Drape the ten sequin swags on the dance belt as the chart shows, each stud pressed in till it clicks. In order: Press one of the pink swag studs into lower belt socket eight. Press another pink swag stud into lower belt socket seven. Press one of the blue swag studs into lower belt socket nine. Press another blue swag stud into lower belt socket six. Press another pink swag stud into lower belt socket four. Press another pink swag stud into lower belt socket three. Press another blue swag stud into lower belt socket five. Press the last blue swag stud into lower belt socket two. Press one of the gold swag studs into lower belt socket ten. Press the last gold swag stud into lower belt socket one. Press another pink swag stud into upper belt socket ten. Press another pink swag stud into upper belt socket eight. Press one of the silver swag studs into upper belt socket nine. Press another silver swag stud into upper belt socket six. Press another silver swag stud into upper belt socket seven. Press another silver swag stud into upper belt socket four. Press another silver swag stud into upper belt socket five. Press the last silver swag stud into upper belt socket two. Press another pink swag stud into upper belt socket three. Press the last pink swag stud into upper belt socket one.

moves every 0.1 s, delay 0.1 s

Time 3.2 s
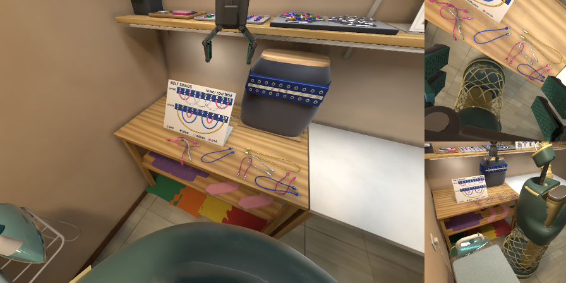C546 R517537373500600500599500484112e596466284 E509546

hold
R500502500
R500506500e500506500
R499512500e500513500
R499517500e500518500
R500522500e500520500
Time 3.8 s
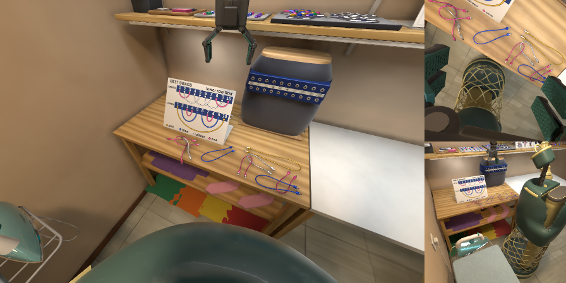C546 R517538373500600500599500484112e596465284 E509546

R500525500e500521500
R500524500e500521501
R500521500e500520500
R500520499e500520500
R499518499e500520500
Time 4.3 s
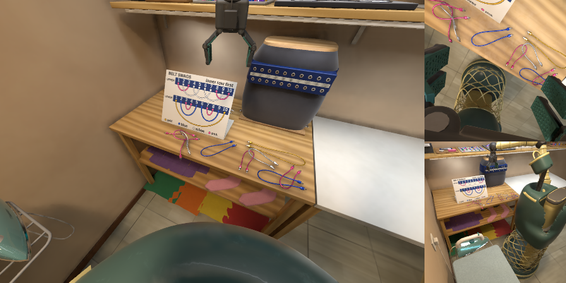C546 R517539373500600500599500484112e596465284 E509546

R499519500e500520500
R500520500e500520500
R500520500e500520500
R500520500e500520500
R500519500e500520500
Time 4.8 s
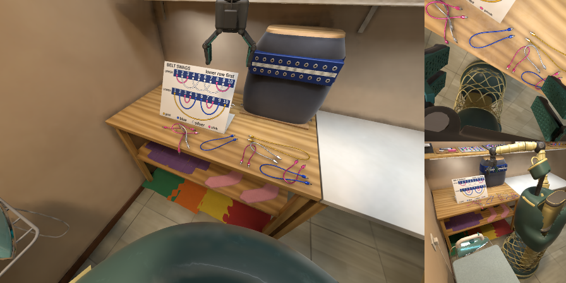C546 R517539373500600500599500484112e596465284 E509546

R499519500e500520500
R499519499e500520500
R500520499e500520500
R500519500e500520499
R500515500e500520499
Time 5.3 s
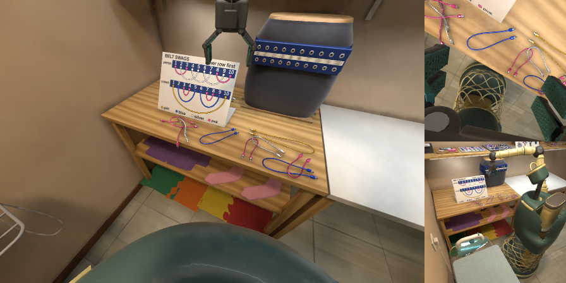C546 R517539373500600500599500484112e596465284 E509546

R500510500e500516499
hold
hold
hold
hold
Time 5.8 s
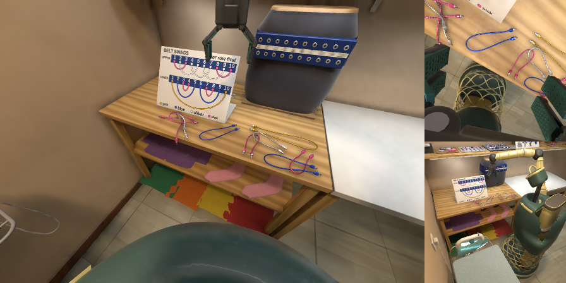C546 R517537373500600500599500484112e596466283 E509546

hold
E498498
E482482
E457457
E436436
E433433
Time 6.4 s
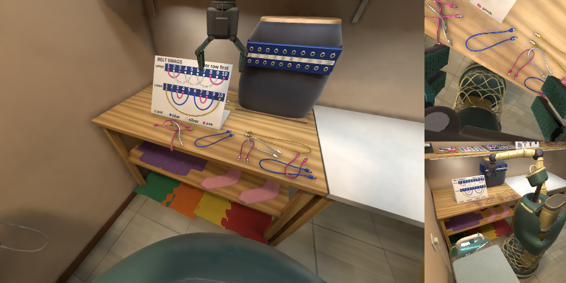C542 R507539373500600500600500491112e592467289 E505542

E452452
hold
hold
hold
hold
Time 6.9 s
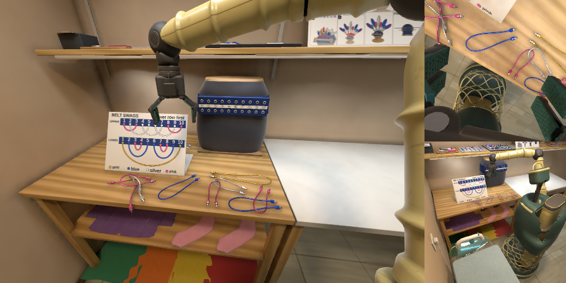C528 R472545367500600500599500515112e574473306 E491528

hold
hold
R507504499500502500460
R516510499500504500460
R531518498500507500460
R544525498500510500460e535502491
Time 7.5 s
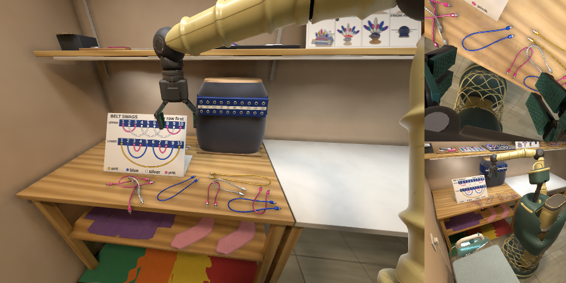C528 R477548367500600500599500511089e577473306 E491528

R551528497500511500468e540504490
R553531497500512500500e540505488
R552533496500512499500e538505487
R551534494500512499500e536506487
R550536493500512499500e534507487
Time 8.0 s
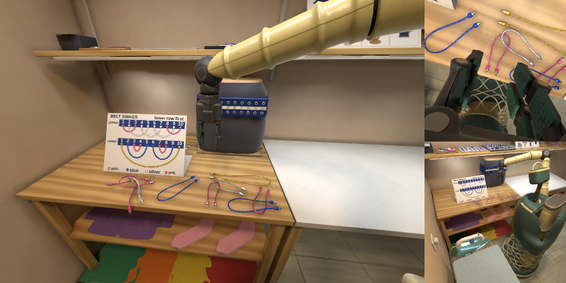C528 R505566365500600500599500489044e598475299 E491528

R549537493500511499500
R547539492500511500500
R545540490500511500500e528509489
R545541489500510499500e526510491
R544541489500510499500e524510491
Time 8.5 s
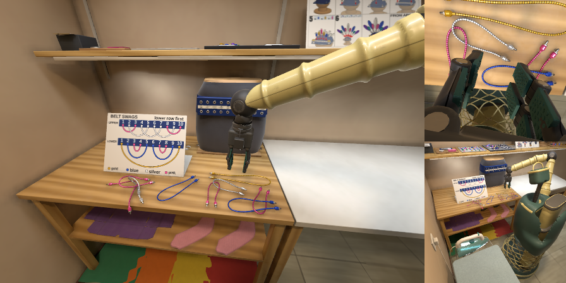C528 R531588360499600500595501468044e616480292 E491528

R541540489500510499500e522509492
R538537490500509499500e518509493
R528527493500507499500e512506494
R517516495500504499500e507503496
R507506498
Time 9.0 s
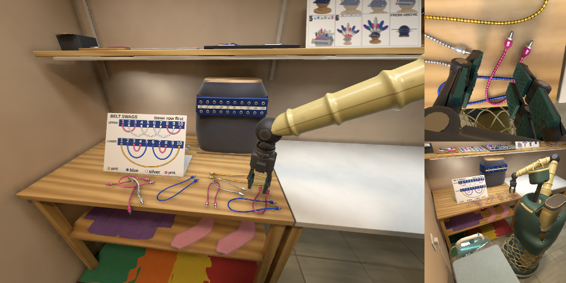C528 R550607355499600500588501453044e628486288 E491528

hold
R500500500
R500500500
R500501501500501500480
R501506503
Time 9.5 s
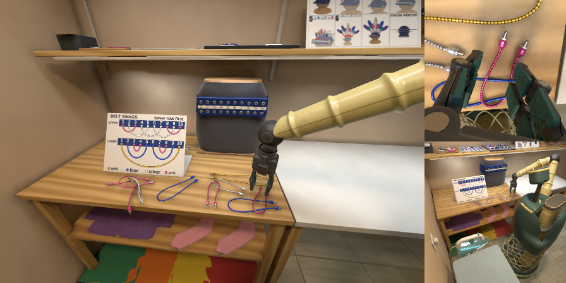C528 R552608355500600500588500453044e628486288 E491528

R502512504
R503518505
R503520505e498506513
R502516503e500506511
R501510501
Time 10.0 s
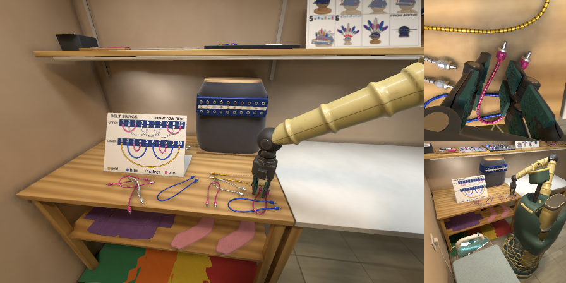C528 R553616357500600500588500452024e627488293 E491528

R500504499
R499501499
hold
R500500500500500500476
hold
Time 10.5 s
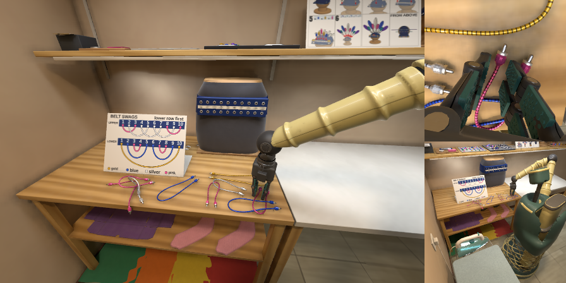C528 R553618357500600500588500452024e627489294 E491528

hold
hold
hold
hold
R499491500501499500500
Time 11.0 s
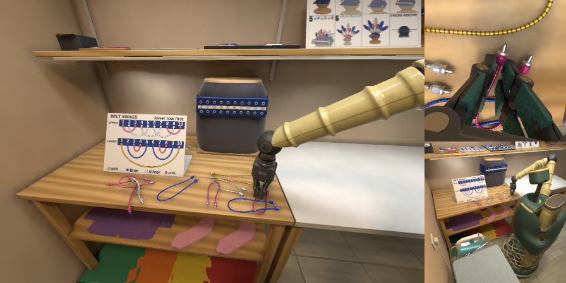C528 R553618357500600500588500452011e627489294 E491528

R498481500
R497472499501499500500e505495484
R497466500501499499500e507495482
R498463500501498499500
R497461500501498500500
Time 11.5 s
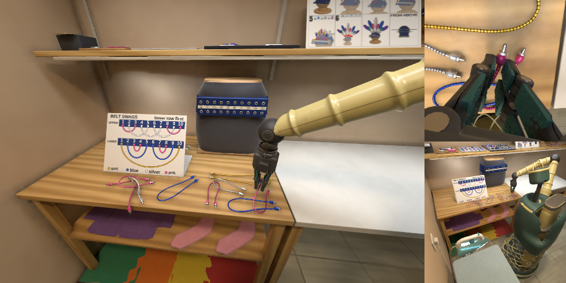C528 R552605357500600502589501454011e629486287 E491528

R497453500502497499500e505493476
R496446500503496499500e515502479
R496441500504495499500e531520490
R496439502505494499500e538534503
R496440505505494498500e532537514
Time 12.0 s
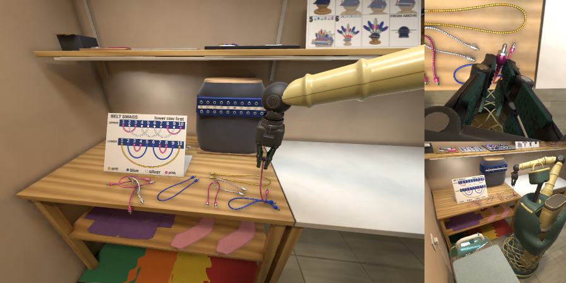C528 R551576357501600509592502461011e637488277 E491528

R495443511506493498500e522533522
R494458529509492497500e506520525
R494476546512492496500e491503523
R493493557513492496500e484496522
R492504561514493496500e483496522
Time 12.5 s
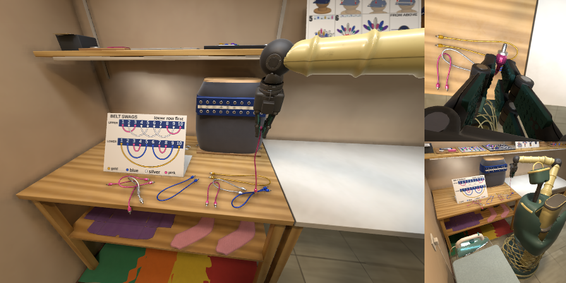C528 R548553372504597525597502475011e644500287 E491528

R494510561514494496500e483499523
R495511558513494496500e484500522
R497507548510495497500e487501519
R499504538e490502516
R501502529503499500500e492502513
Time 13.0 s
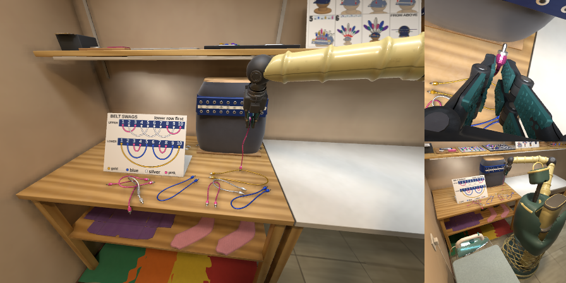C528 R546557402507590543599500485011e635499299 E491528

R502502522e494502510
R501501512e496502506
hold
hold
hold
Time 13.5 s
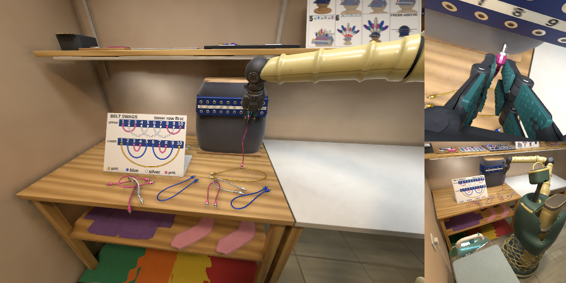C528 R547557409507589545599500485011e632499303 E491528

hold
hold
hold
hold
hold
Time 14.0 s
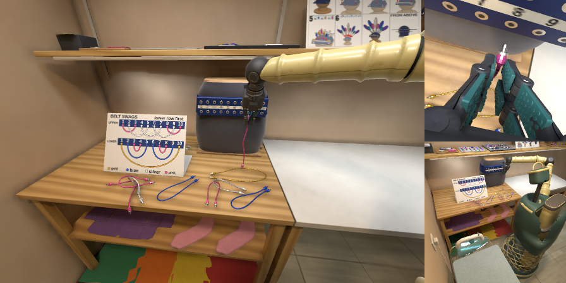C528 R547557409507589545599500485011e632499303 E491528

hold
hold
hold
hold
hold
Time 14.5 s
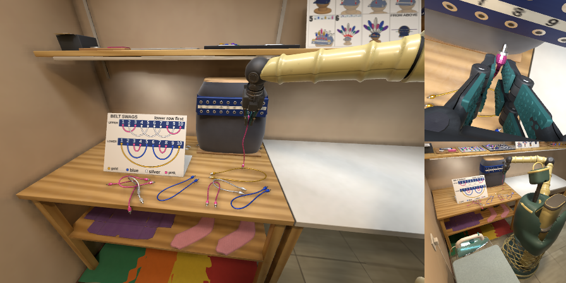C528 R547557409507589545599500485011e632499303 E491528

hold
hold
hold
hold
hold
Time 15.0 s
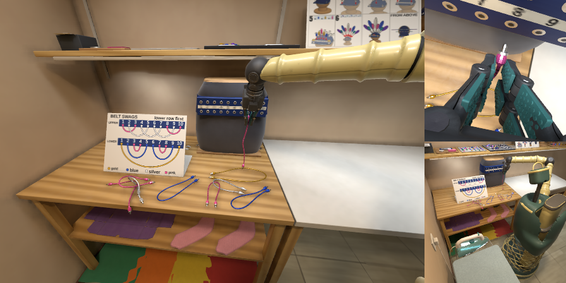C528 R547557409507589545599500485011e632499303 E491528

hold
hold
hold
hold
hold
